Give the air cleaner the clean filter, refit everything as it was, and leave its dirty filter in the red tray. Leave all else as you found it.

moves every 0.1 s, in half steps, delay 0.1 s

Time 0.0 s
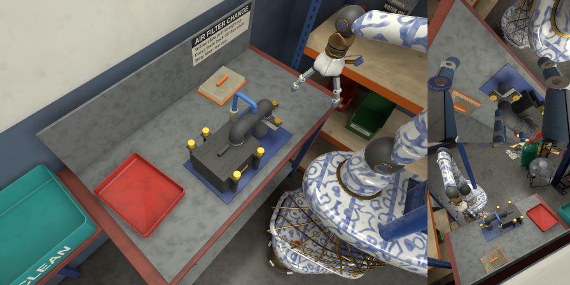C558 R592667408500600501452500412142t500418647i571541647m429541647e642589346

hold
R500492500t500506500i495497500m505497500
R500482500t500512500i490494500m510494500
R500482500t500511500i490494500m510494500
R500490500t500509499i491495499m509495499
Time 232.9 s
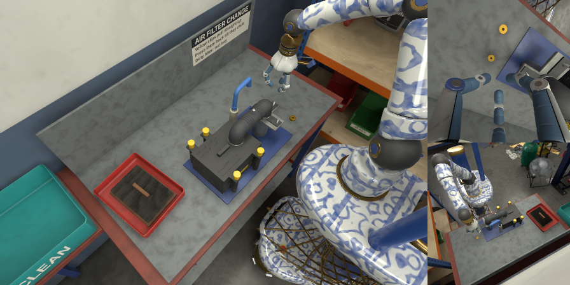C558 R565686431498600498431497428028t500477646i519511645m481511645e614579388

R506592511
R503590503
R501570499
R499546499
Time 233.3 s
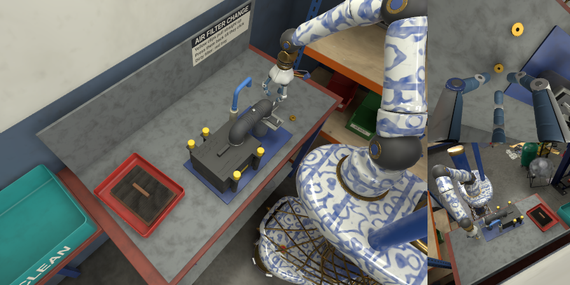C558 R566706434498600499430498428035t500474647i522513647m478513647e610587396

R499524499503500500500
hold
R500500500
hold
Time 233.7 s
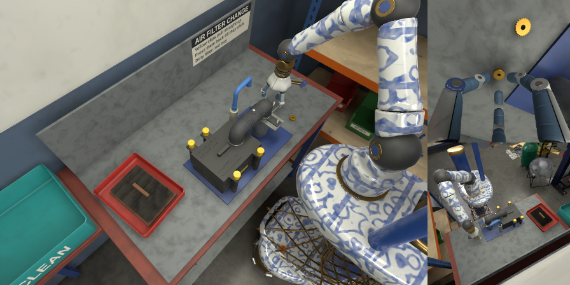C558 R566711434498600500430499428036t500474647i522513647m478513647e609589397

hold
R501518499
R501538499
R500544500
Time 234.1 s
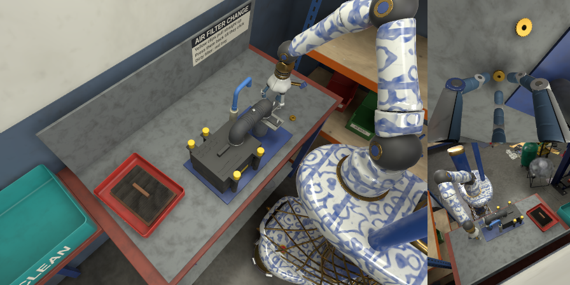C558 R566715433498600500430499428036t500474647i522513647m478513647e608591399

R500538500
R500522500501500501500
hold
hold
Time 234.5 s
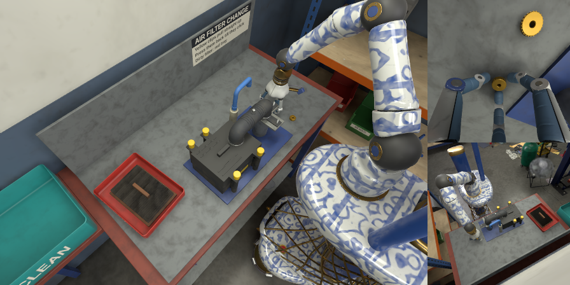C558 R566720433498600500430499428036t500474647i522513647m478513647e607594401

Rt500503500i498498500m502499500
Rt500506500i496497500m504497500
hold
Rt500506500i495497500m504497500
Rt500506500i495497500m505498500
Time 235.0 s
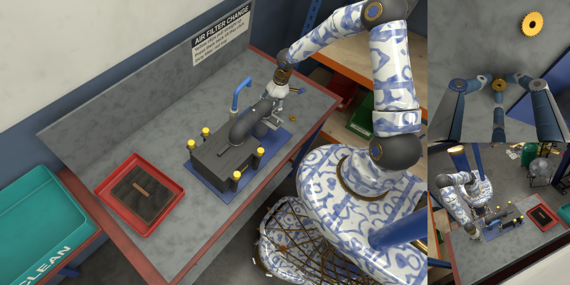C558 R566720434498600500430499428027t500479647i519511647m481511647e607594401

Rt500505500m505498500
Rt500501500i499500500m501500500
Rt500505497i493496496m507496496
Rt500510495i487492493m512492493
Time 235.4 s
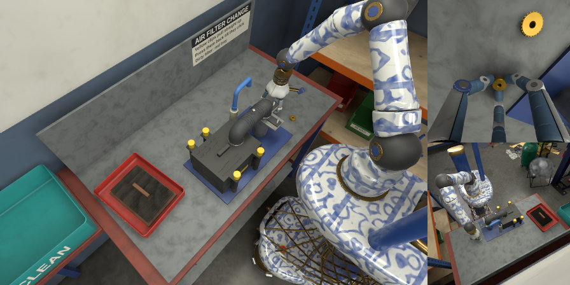C558 R566720434498600500430499428022t500482647i517510647m483510647e607594401

Rt500514493i483490490m517490490
hold
Rm515492492
Rt500512494
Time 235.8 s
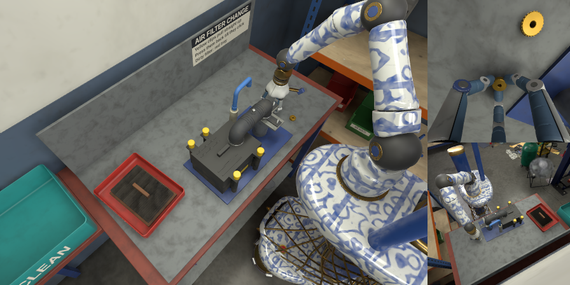C558 R566720434498600500430499428019t500484646i516509646m484509646e607594401

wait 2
R500474500
R500446500
R499420499
R499400499e532452459
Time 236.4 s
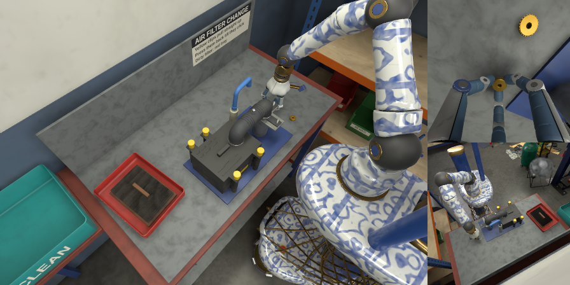C558 R566712434498600501430499428019t500484646i516509646m484509646e609588397

R497390494
R497392486
R489398468
R484412447497500500500
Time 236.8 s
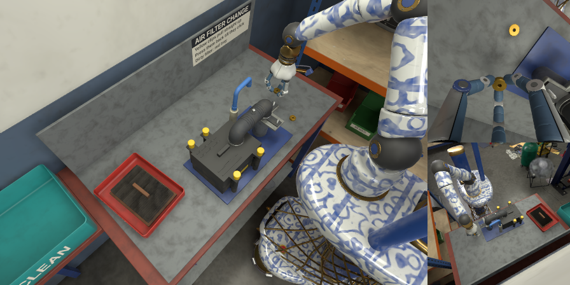C558 R565689431498600501430500428019t500484646i516509646m484509646e614576384

R476446426
R474482416
R479510434
R487526464
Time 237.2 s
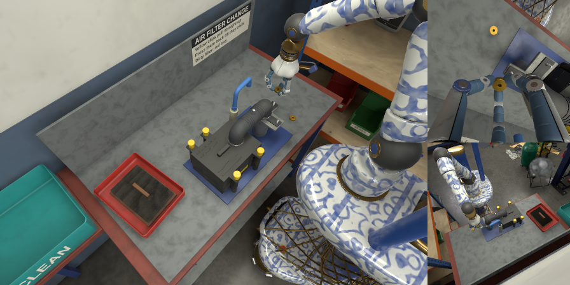C558 R561680415498600501431500428019t500484646i516509646m484509646e613570373

R494522486
R498510496
hold
hold
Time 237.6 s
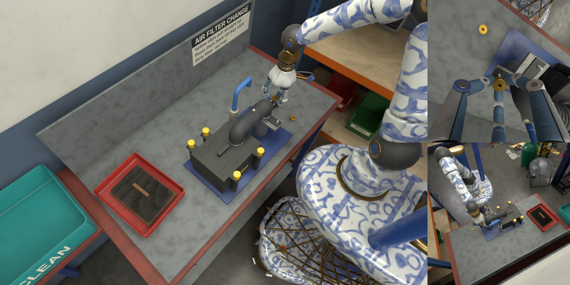C558 R560684412498600500431499428019t500484646i516509646m484509646e612570374

hold
R500506500
R500514500
R500518500
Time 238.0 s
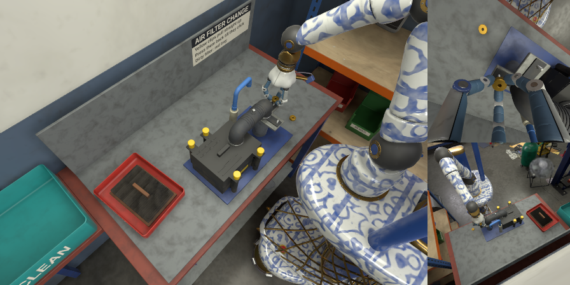C558 R560685412498600500431499428019t500484646i516509646m484509646e612571375

R500518500
R500510500
hold
hold
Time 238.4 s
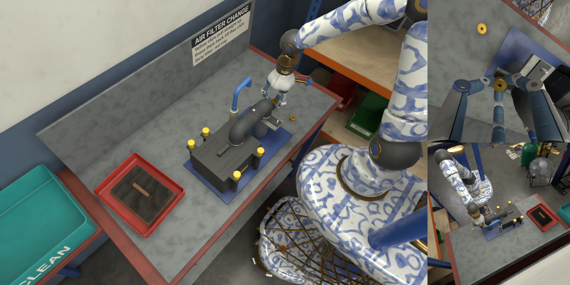C558 R560687412498600500431499428019t500484646i516509646m484509646e611572377

R500506500t500515492i479488487m519490489
R500512500t500516492m520490489
Rt500505498i492496497m507496497
Rt500499500i501500500m499500500
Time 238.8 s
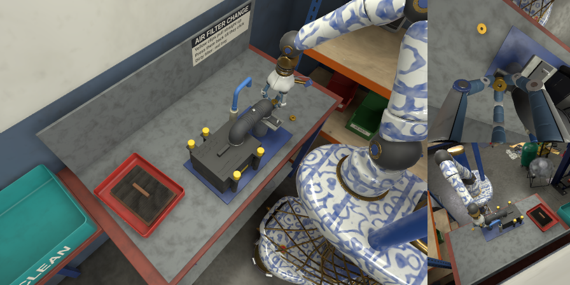C558 R560689412498600500431499428019t500483646i516509646m484509646e611572378

R500504500t500498500i501501500m499501500
R500504500500498500500t500498500i502501500m498501500
Rt500498500i502501500m498501500
Rt500496500i503502500m497502500
Rt500497500
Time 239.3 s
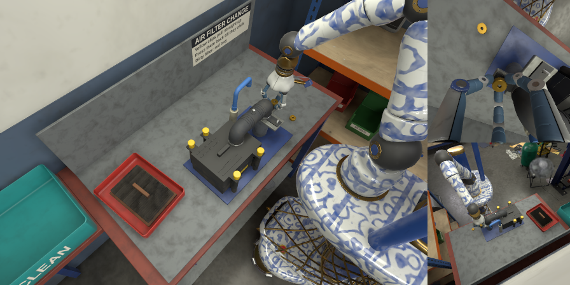C558 R560689412498600500431499427025t500481646i519510646m482510646e611572378

Rt500497500
Rt500498500
R497498500t500499500i499500500
R479496505
R462496506
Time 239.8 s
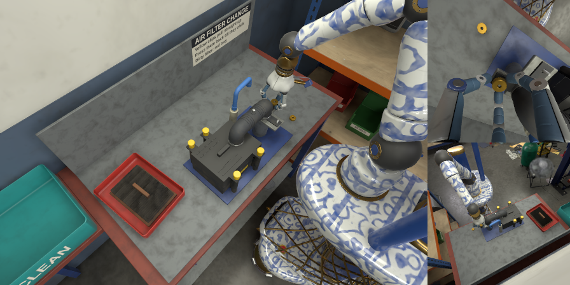C558 R559689413498600500431499427030t500477646i520512646m480511646e610573379

R483498492
R515498473
R533498465
R538500467t500505499
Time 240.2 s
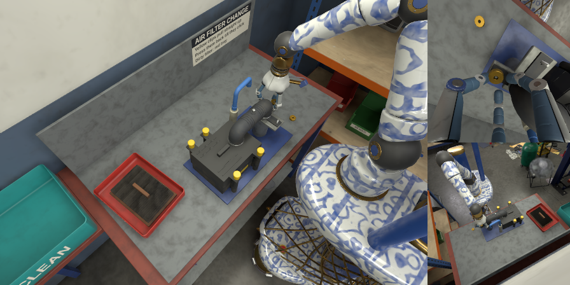C558 R558688410498600501431499427034t500471648i520512646m480511646e610571376

R528500496t500507498
R521500530t500504499
R514500546t500501500
R509500546t500499500m500495500
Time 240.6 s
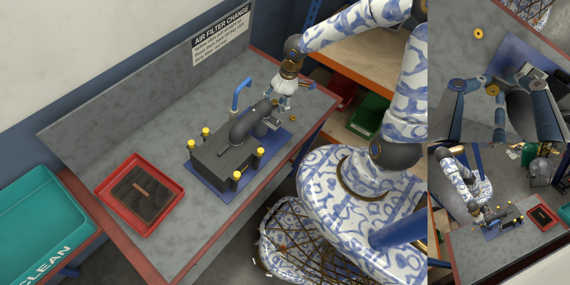C558 R563688411498600500432499427033t500478646i520512646m480520647e612571376

R490502529m502489499
R468500505m504491499
R453500489m501497500
R454500482i496502500
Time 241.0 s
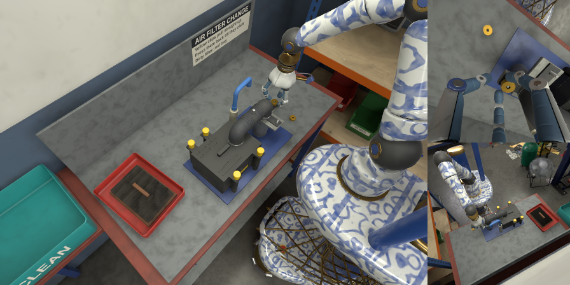C558 R560689415499600500431499427032t500477646i526507647m480510647e610574380

R479500475i490504499m500502500
R513500468i491501498
R533498465i497501499
R536498468t500505499i501500500
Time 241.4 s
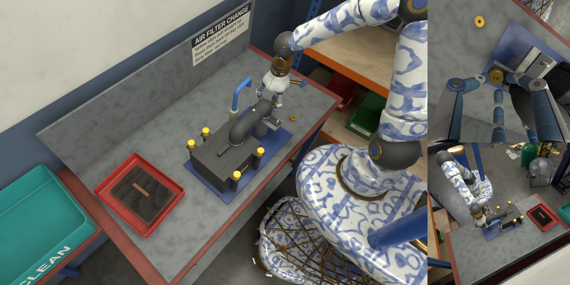C558 R558689410498600501431499427033t500471648i519512646m480511647e610571376

R528500496t500507498
R521500530t500504499i501500500
R514500546t500501500
R509500546t500499501m500496500
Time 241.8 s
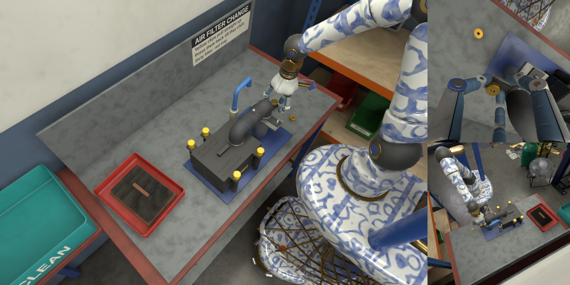C558 R563688411498600500432499427032t500478646i520512646m481520647e612571376

R490502529m502491498
R468500505t500499500m504491498
R453500489m500496499
R454500482i496502500
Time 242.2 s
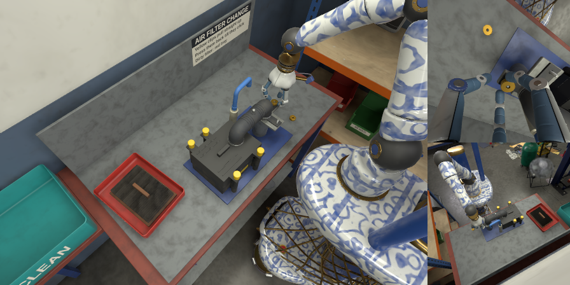C558 R559688415499600500431499427033t500477647i527507647m481512646e610573379

R481500477i490504499m499501500
R513500468i492501499e511486480
R533498465i498501499e519482474
R538500467t500505499e519482474
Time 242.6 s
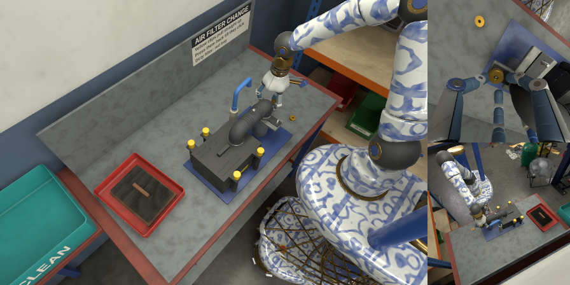C558 R557689410498600501431499427033t500471648i519512647m480512646e610571376

R528500496t500507498i501499500e515492490
R519500529e512504511
R514500546t500501500e509512522
R509500546t500499500m500495500e507514525
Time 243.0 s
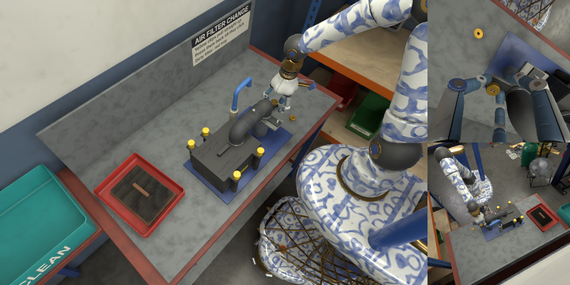C558 R563688411498600500431499427033t500478646i520511646m480520647e613571376

R490500529m502489499
R466500504t500499500m504491499
R453500489m501497500
R456500483i497503500
